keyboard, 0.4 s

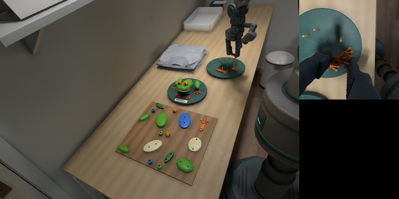R 394 628 989, 6 99 -10, 61 -11 -78, 35. Base. Camera 748, -12 66 74, 98 18 0

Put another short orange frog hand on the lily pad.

> d25 f11 w21 q7 x5
